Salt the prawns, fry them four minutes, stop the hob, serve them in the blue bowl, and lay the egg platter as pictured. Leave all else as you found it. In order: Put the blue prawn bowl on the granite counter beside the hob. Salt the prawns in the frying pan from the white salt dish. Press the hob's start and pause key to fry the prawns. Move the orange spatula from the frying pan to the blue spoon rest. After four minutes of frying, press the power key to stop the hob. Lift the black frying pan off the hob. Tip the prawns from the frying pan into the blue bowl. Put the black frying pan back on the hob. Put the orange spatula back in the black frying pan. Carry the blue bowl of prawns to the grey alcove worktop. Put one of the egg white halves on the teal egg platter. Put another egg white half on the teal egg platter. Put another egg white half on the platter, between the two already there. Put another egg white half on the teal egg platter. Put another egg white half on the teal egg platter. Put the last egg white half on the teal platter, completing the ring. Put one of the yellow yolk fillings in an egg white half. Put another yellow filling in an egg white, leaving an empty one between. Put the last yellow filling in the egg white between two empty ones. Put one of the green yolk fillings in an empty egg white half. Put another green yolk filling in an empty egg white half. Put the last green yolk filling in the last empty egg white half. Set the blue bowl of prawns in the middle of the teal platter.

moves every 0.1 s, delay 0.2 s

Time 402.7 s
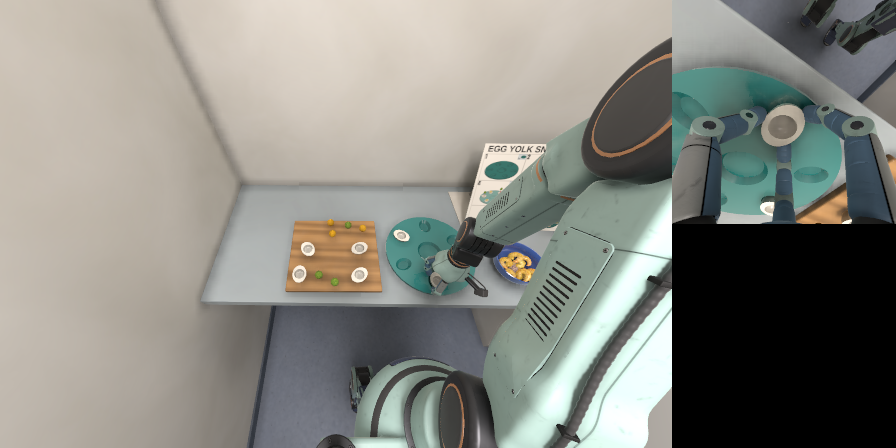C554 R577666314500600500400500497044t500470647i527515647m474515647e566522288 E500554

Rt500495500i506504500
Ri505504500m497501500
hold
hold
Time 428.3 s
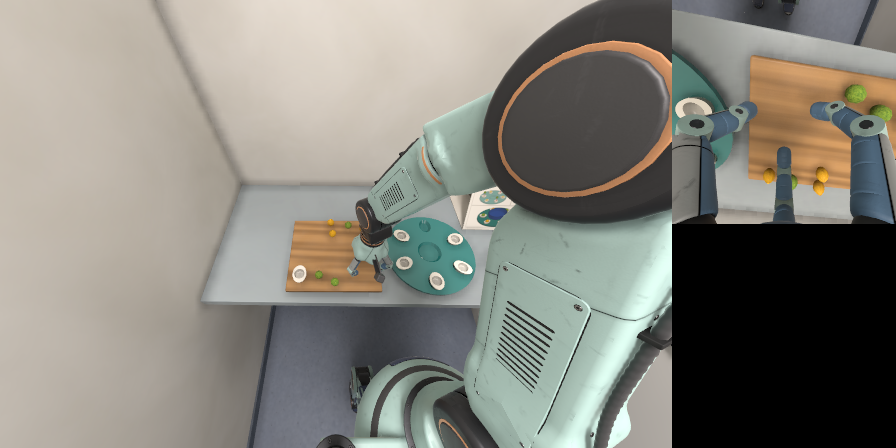C554 R519654322501600500407501537064t500460647i534520647m466520647e537517280 E500554

R448500498499504501500
R448500498500504501500
R448500497500504501500
R450500497500504501500
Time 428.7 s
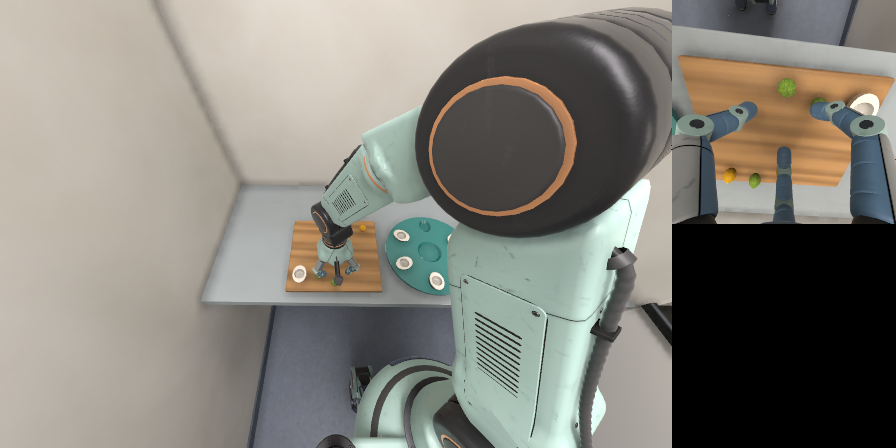C554 R497654321501600500410501543064t500460647i534520647m466520647e527520281 E500554

R459501498500503501500
R470500499
R483500499500501501500
hold
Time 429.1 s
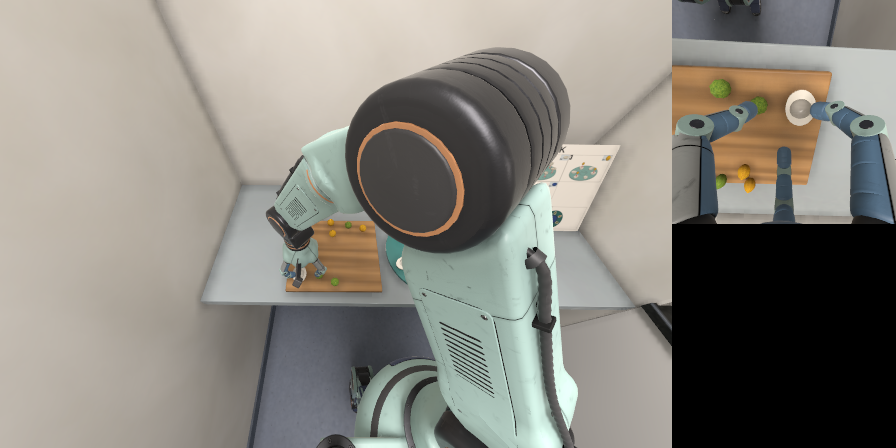C554 R476654320501600500412501548064t500460647i534520647m466520647e516525281 E500554

hold
hold
hold
R500502501500507500500
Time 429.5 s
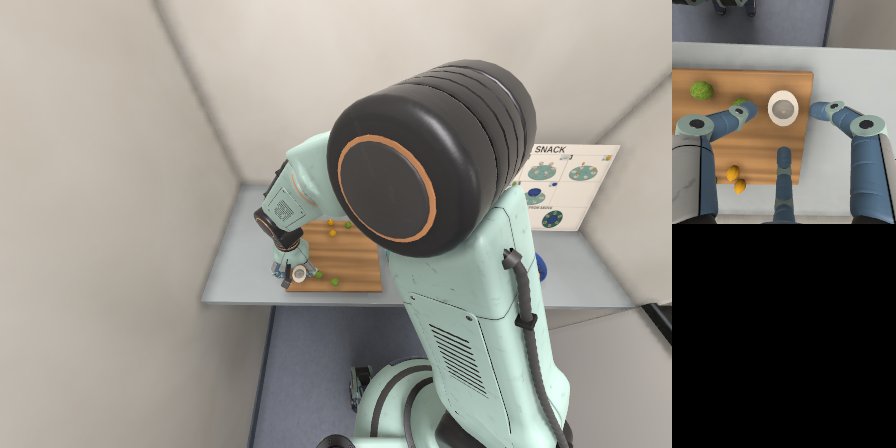C554 R471654320500600500413500549064t500460647i534520647m466520647e514526281 E500554

R500505501499514500500
R500507501499516501500
R501507500500516501500
R502507500500516500500
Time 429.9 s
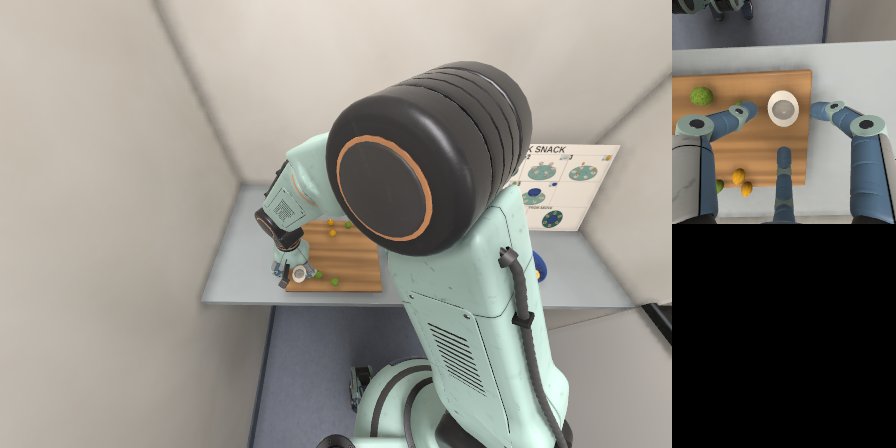C554 R471655320500600500418500557064t500460647i534520647m466520647e513526282 E500554

R501507500500517500500
R500507501500516500500
R500508501500515500500
R501514500500510500500
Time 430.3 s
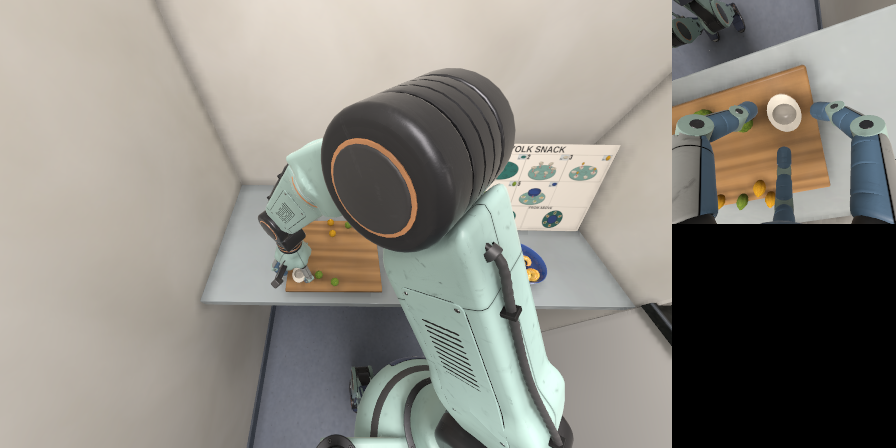C554 R472658320500600500435500576064t500460647i534520647m466520647e513528283 E500554

R501520500
R500514500
R500505500
hold
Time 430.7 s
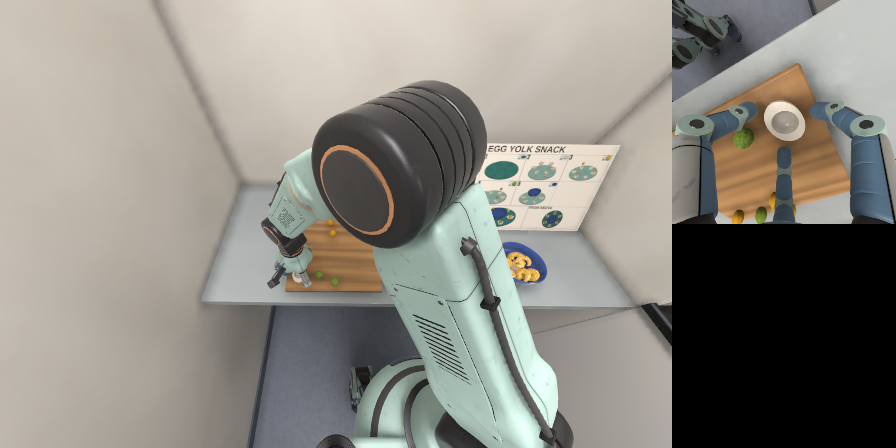C554 R472663320500600500447500585064t500460647i534520647m466520647e510531286 E500554

Rt500507500i494496500m505497500
Rt500513500i489493500m510494500
Rt500513500i489493500m510494500
Rt500502499i498498499m502499499
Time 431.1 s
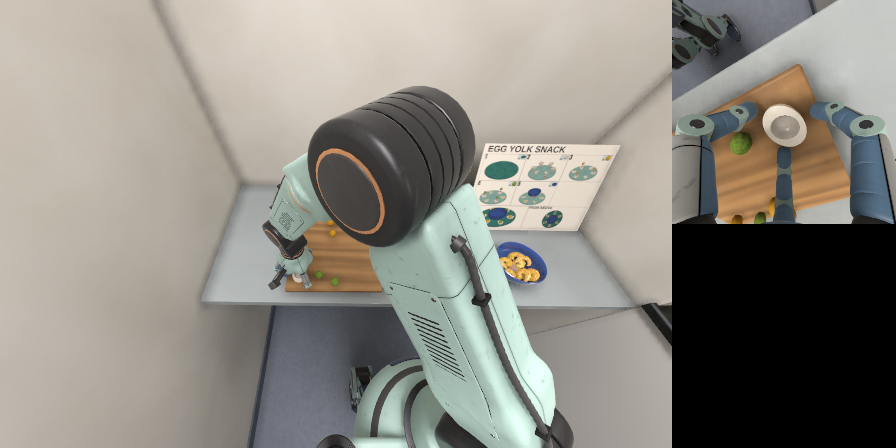C554 R472665320500600500447500585061t500461647i533520647m466520647e509532287 E500554

Rt500504498i494496497m505497498
Rt500506498i492495497m507496498
Ri492496498
hold
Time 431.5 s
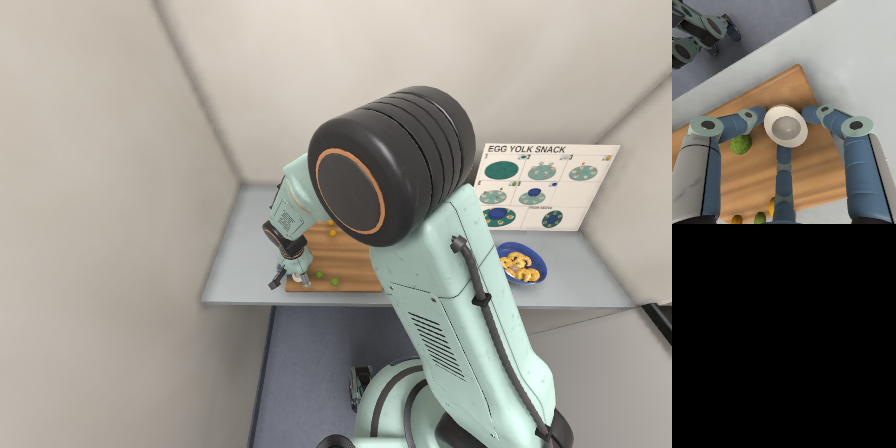C554 R472665320500600500447500585045t500470647i526515647m473516646e510532287 E500554

hold
Rm507497498
hold
R500498500
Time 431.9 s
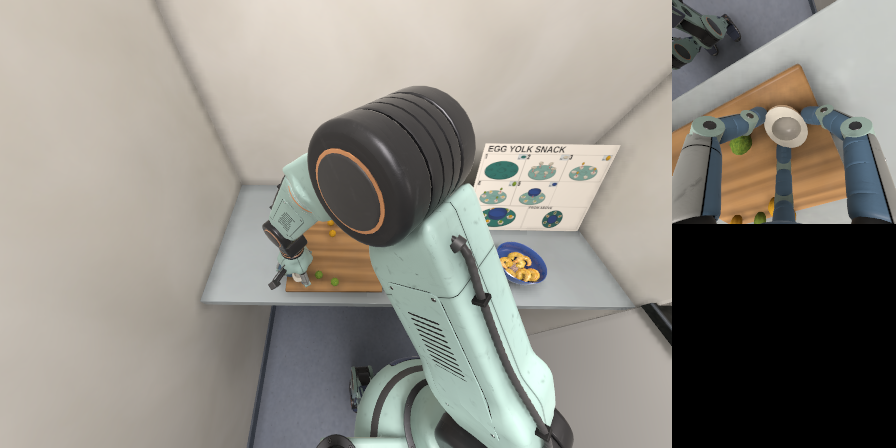C554 R472665320500600500447500585042t500472646i525515647m474515646e510532287 E500554

R501483500
R504469502
R519471508500501500500
R535480515500502500500
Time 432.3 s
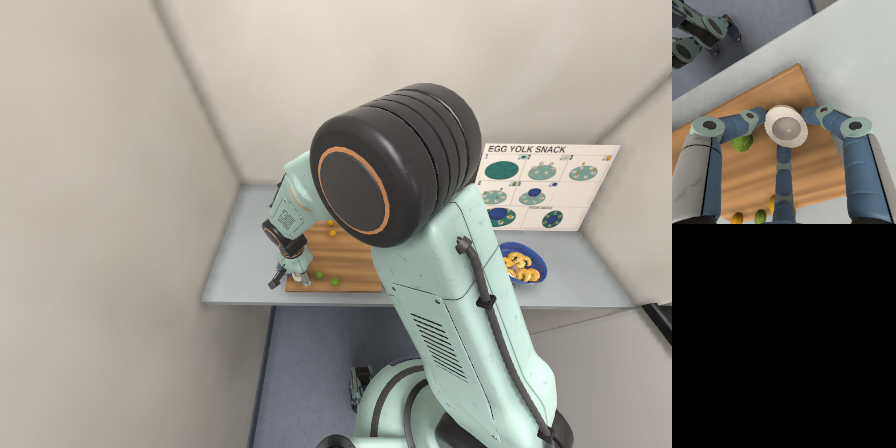C554 R472662320500600500447500585042t500472646i525515647m474515646e511530285 E500554

R543490519500503499500
R547497521500503499500
R548500521500502499500
R547500521500502500500
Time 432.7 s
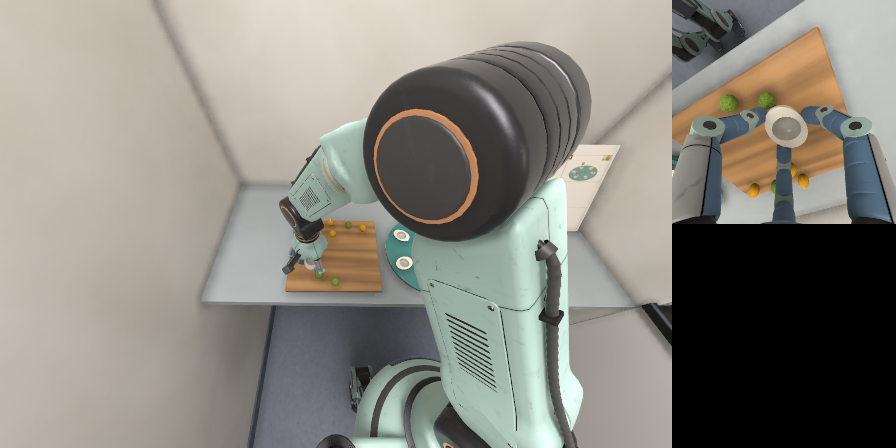C554 R485653326500600500450500586042t500472646i525515647m474515646e521524283 E500554

R548500521500503499500
R548500521500503499500
R548500521500503499500
R547500520501503499500
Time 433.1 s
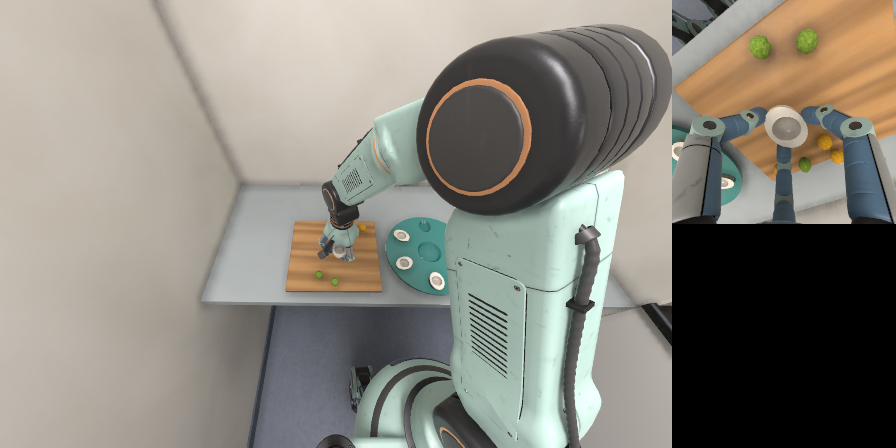C554 R506653335499600500453500588042t500472646i525515647m474515646e531522287 E500554

R548501521501502499500
R548500521500502499500
R548500521500503499500
R548500521500503499500
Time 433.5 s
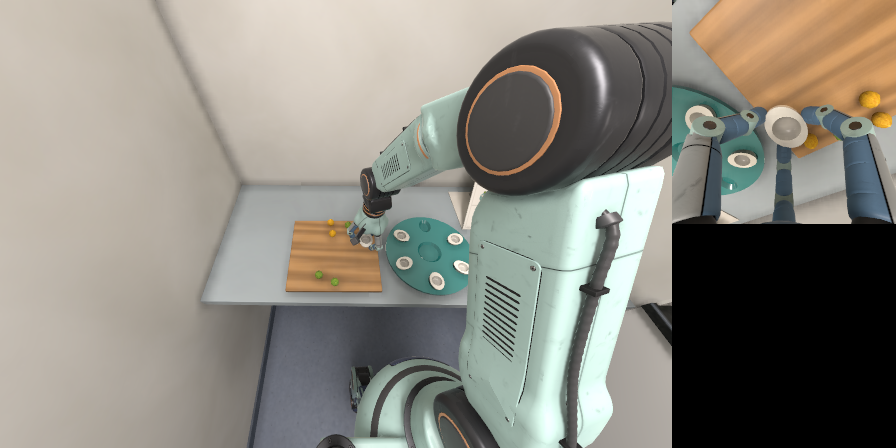C554 R527653344499600500456500590042t500472646i525515647m474515646e541523290 E500554

R548500521501503499500
R547500520501503499500
R547500520
R548501521500502499500
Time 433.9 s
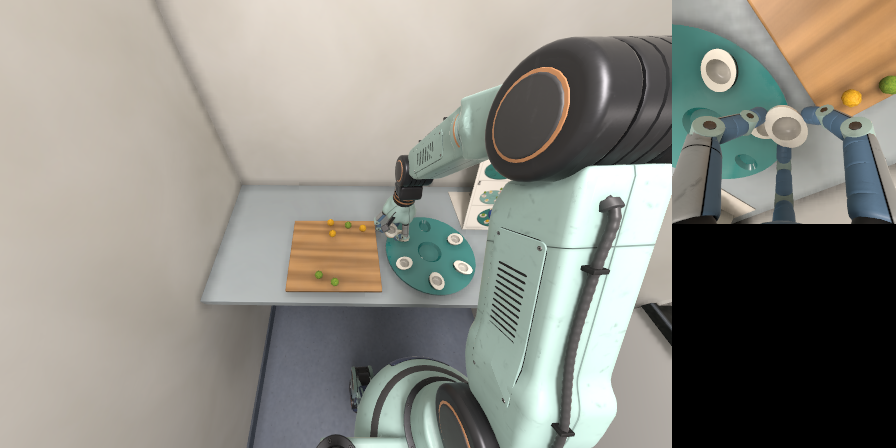C554 R548653353499600500460500592042t500472646i525515647m474515646e550526295 E500554

R546503520500503499500
R545507519
R537513516
R526517511500501500500
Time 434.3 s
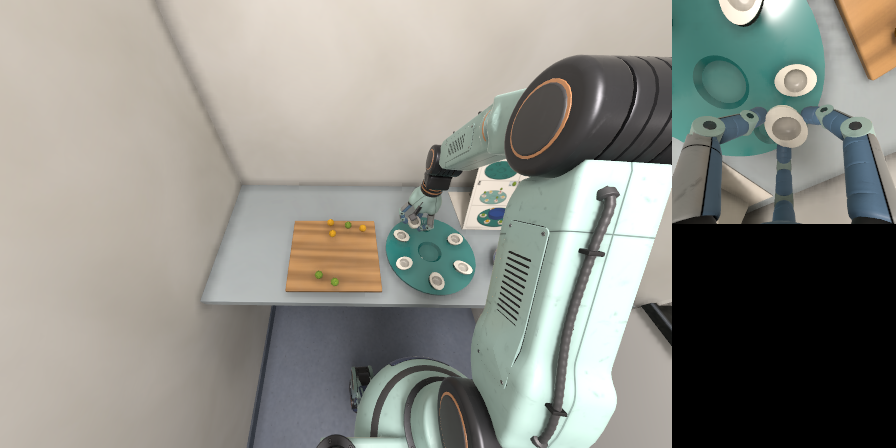C554 R568653362500600500464500593042t500472646i525515647m474515646e559530300 E500554

R512511506
R504504502
R500500500501500499500
hold
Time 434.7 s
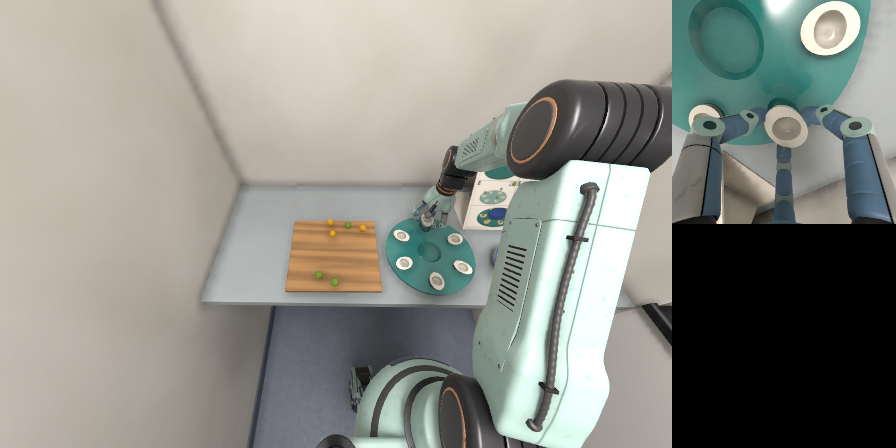C554 R580659367499600499465500594042t500472646i525515647m474515646e565537305 E500554

hold
R501507500
R503515500
R502517500
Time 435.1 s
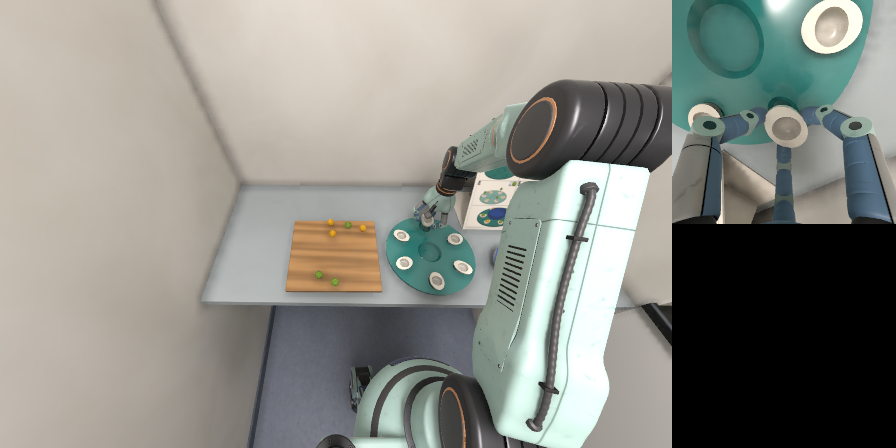C554 R581659367500600500465500594042t500472646i525515647m474515646e565537305 E500554

R501514500t500503499i495497498m506498498
R500508500t500501500i498499500m502499500
R500503500t500499500i501501500m499500500
Rt500497500i503502500m497502500
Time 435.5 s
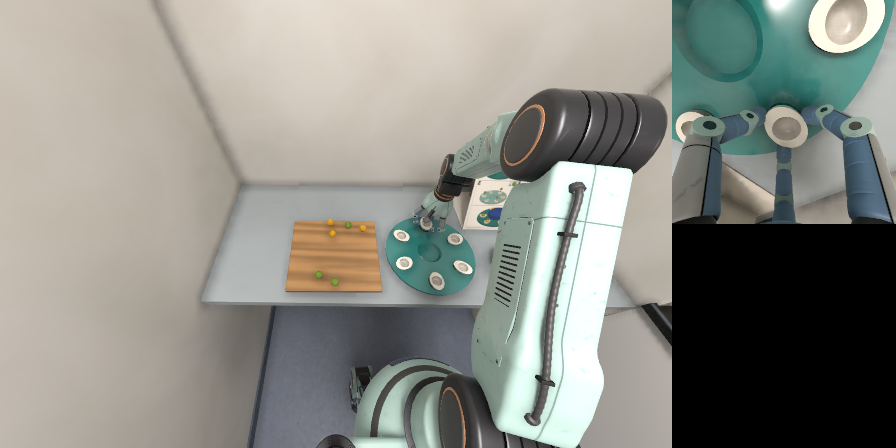C554 R581665367500600500465500594042t500472646i525515647m474515646e566540308 E500554

Rt500495500i504502500m496503500
Rt500493500i506503500m494504500
Ri504502500m497502500
hold
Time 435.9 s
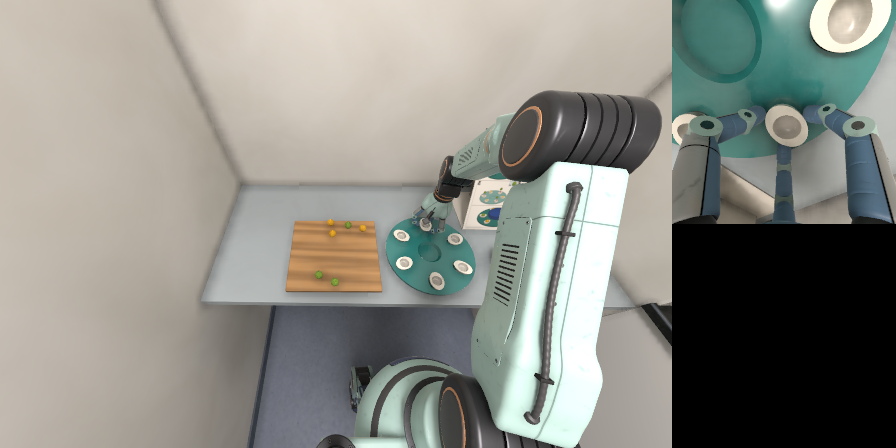C554 R581666367500600500465500594047t500469647i527516647m472516647e566541308 E500554

hold
hold
R499484500
R495469499t500505500i495497500m504497500
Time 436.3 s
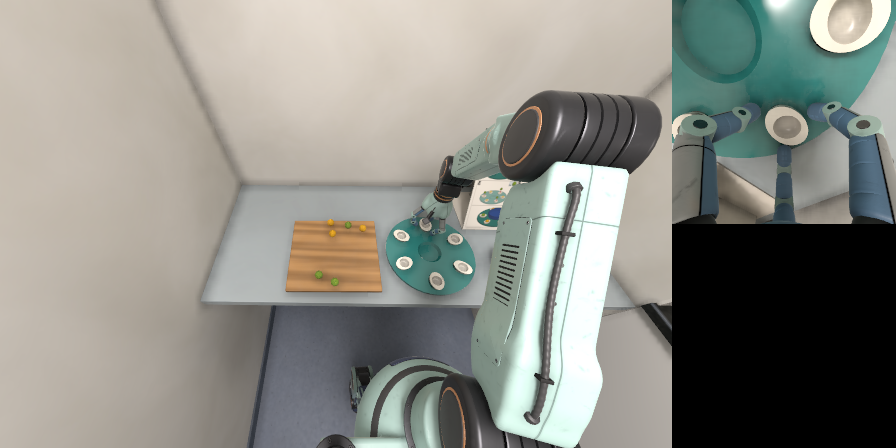C554 R581666367500600500465500594058t500463647i532518647m468519647e566541308 E500554

R479470498500499500500
R462481496500498500500t500505500i495497500m504497500
R453492496500497500500t500502500i499499500m502499500
R451499495499497500500t500504499i495497498m505497498
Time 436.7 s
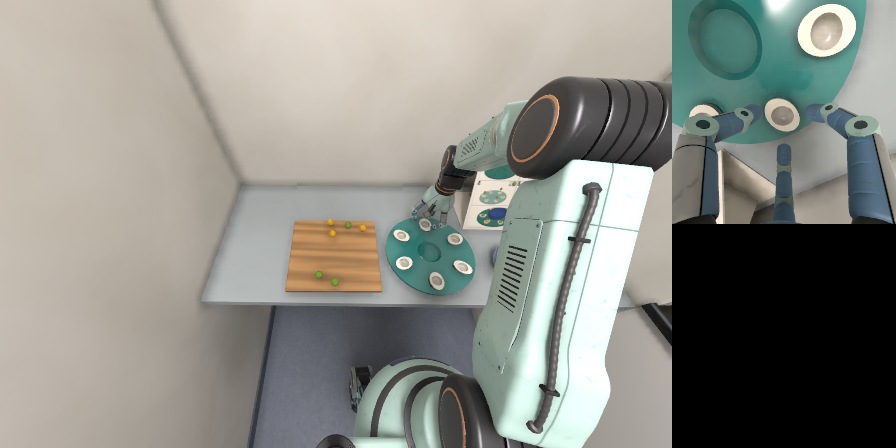C554 R577657367500600500464500593051t500467647i529517647m471517647e563535304 E500554

R450501495499497501500t500502500i498499500m503499500
R450501495500497501500t500503499i495497499m504498499
R448501495500497500500t500499501i501501501m499501501
R449501495500497500500t500500501i501501500m500500501
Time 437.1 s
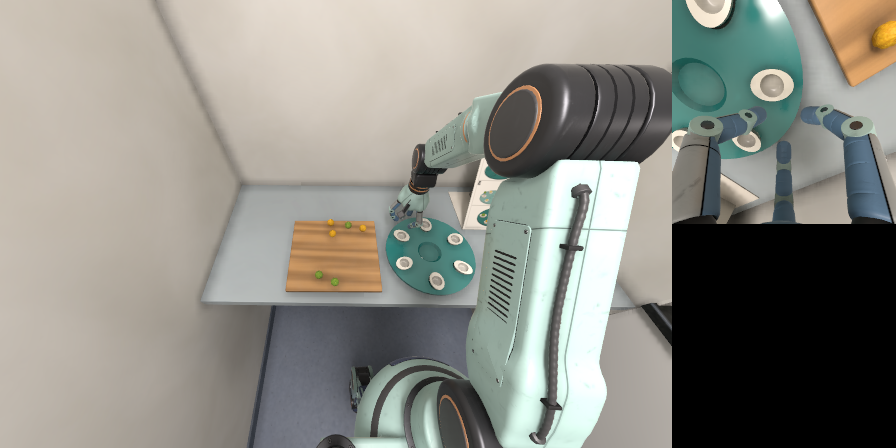C554 R556655364500600500460500592042t500471646i525514646m475514646e553532302 E500554

R449501495500497501500
R450501495500497501500
R450501495500497501500
R449501495500497501500
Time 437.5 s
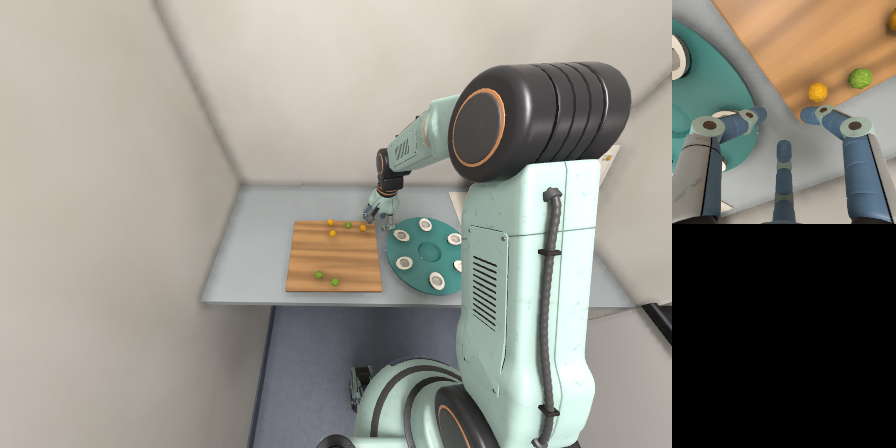C554 R536655362501600500457500590042t500471647i525514646m475515647e543531301 E500554

R449501495500497501500
R451501495500497501500
R459501496500497501500
R470501496
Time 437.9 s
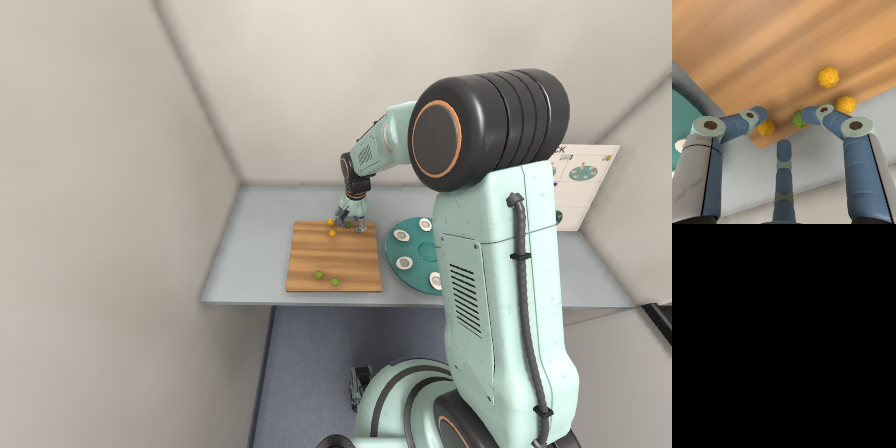C554 R511656360501600500452500588042t500471647i525515646m475514647e532533300 E500554

R484500498
hold
R500500500
hold
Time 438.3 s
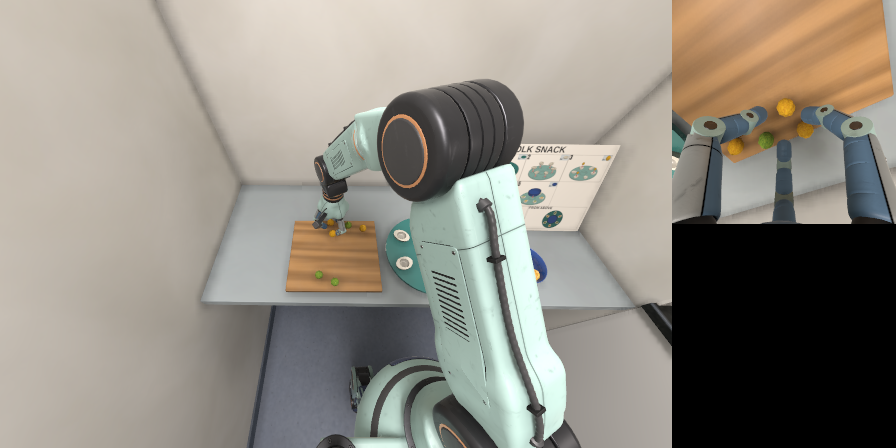C554 R498656359500600500450500587042t500471647i525515646m475514647e526535300 E500554

R500502500
R499511500
R499520499
R499523499
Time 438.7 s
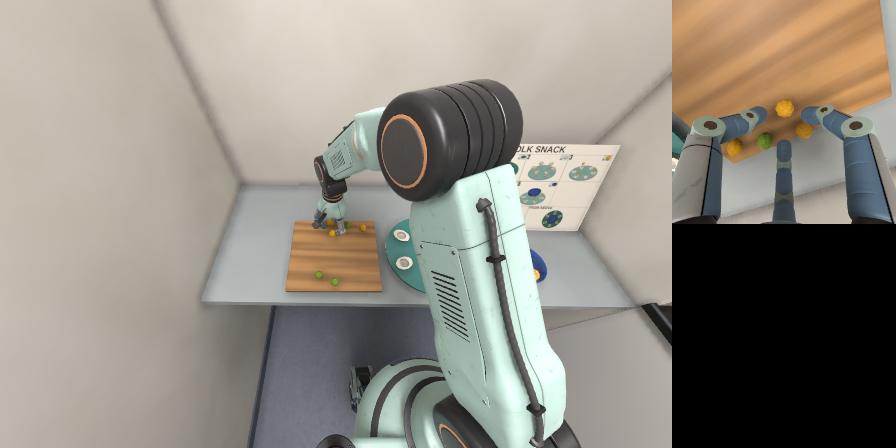C554 R497656359500600500450500587042t500471647i525515646m475514647e525535300 E500554

R500519500
R500512500
hold
hold
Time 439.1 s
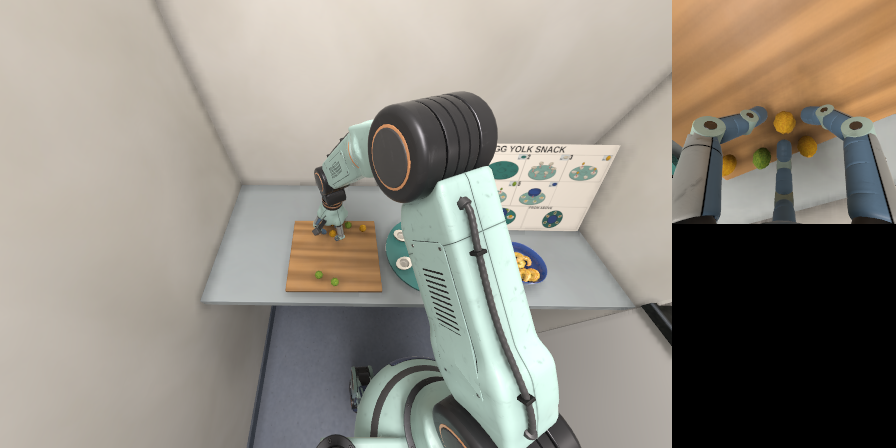C554 R497664358500600500450500587042t500471647i525515646m475514647e524540304 E500554

Rt500507499i495497500m506496499
Rt500513499i490494500m511493499
Rt500512500i490494500m511494500
R500501500t500505500i494497500m504498500
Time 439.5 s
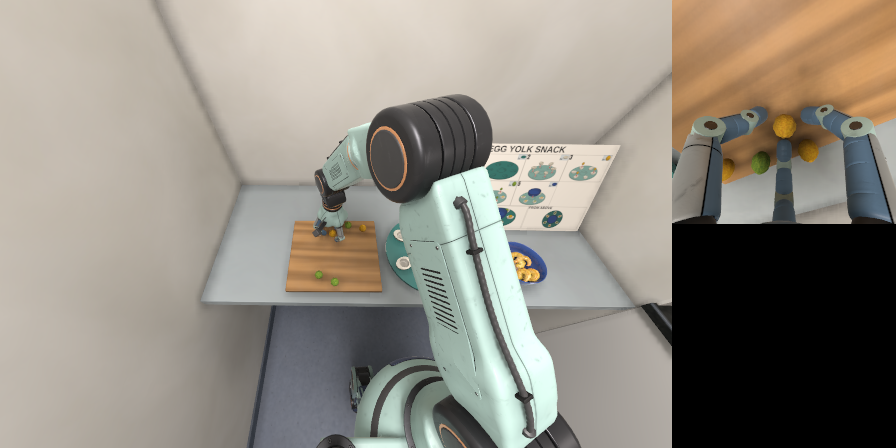C554 R497666358500600500450500587039t500473647i524514646m476514647e523540304 E500554

Ri499499499
Rt500504498i495497497m505497497
Rt500505497i493496496m508496496
hold
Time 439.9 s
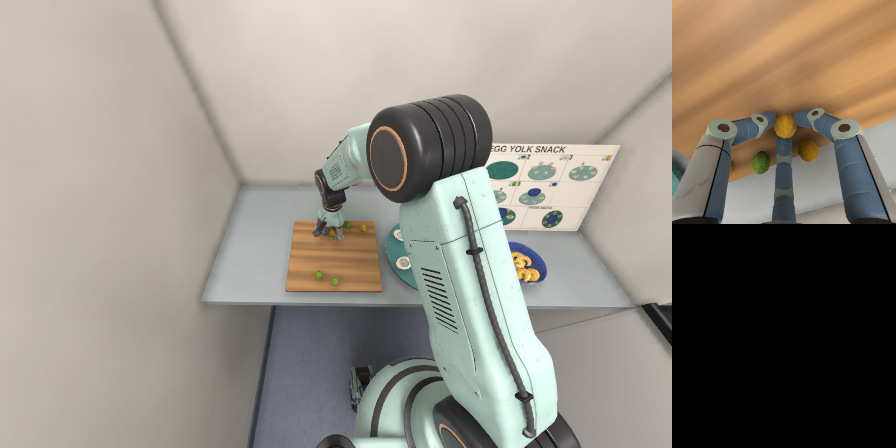C554 R497666358500600500450500587023t500482647i518511647m483510647e523540304 E500554

R500500500m507496497
hold
hold
R500482500
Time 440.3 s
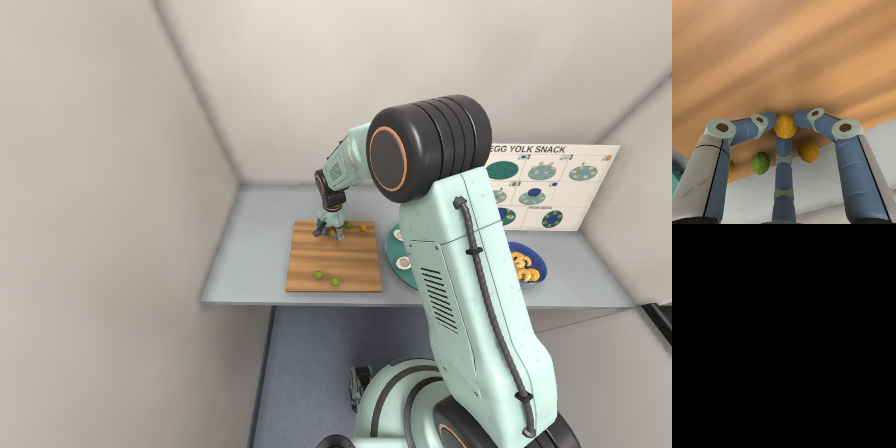C554 R497666358500600500450500587021t500482646i517510646m484509646e523541304 E500554

R503466500
R516464499500501500500
R531471498500504500500
R543483498499506500500
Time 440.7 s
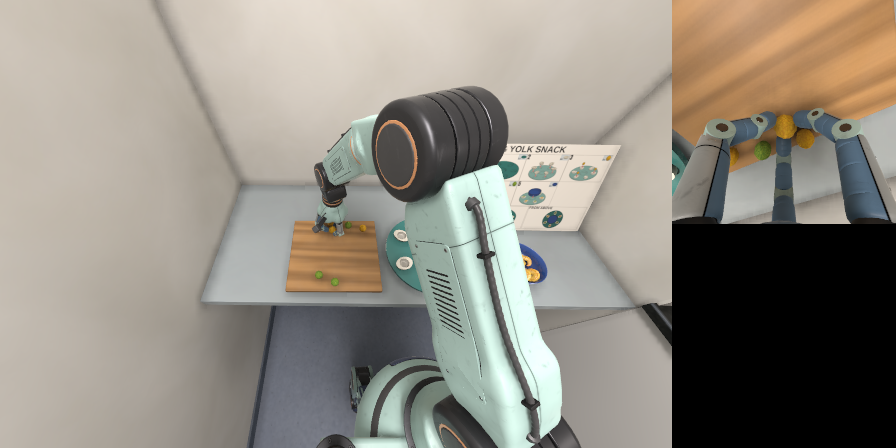C554 R498659358500600500450499586021t500482646i517510646m484509646e525536301 E500554

R550495498499506499500
R553500499500506499500
R552500498500507500500
R552500498500507500500
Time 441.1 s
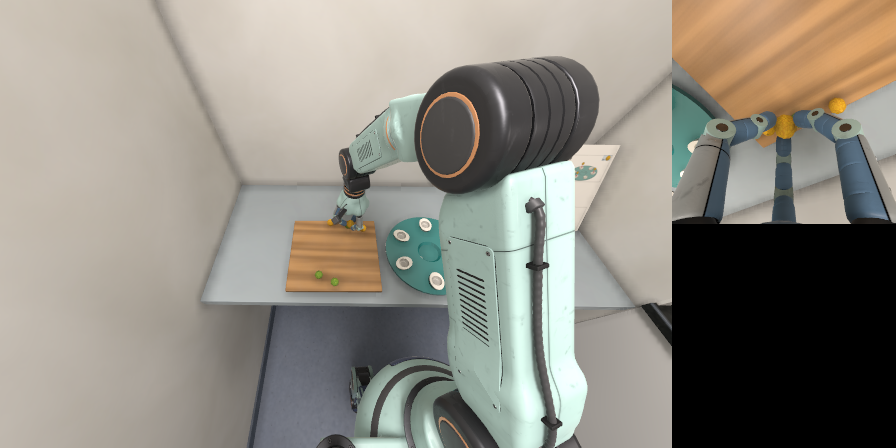C554 R515651357500600500456500590021t500482646i517510646m484509646e535529297 E500554

R553501498500507499500
R552503498500506499500
R549505498500506499500
R541511498
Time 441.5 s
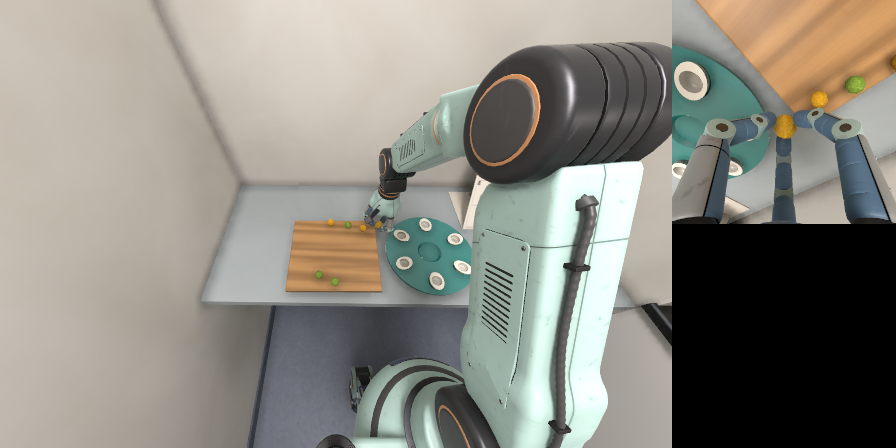C554 R535651356499600500465499594021t500482646i517510646m484509646e546526295 E500554

R530516499
R516511500
R505504500
hold
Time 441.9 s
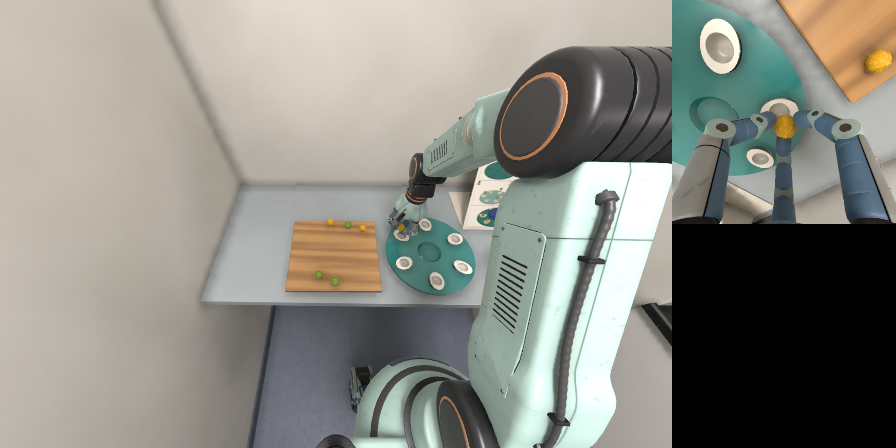C554 R555654355499600500471500596021t500482646i517510646m484509646e553528298 E500554

hold
R501508500
R501516501
R501517501
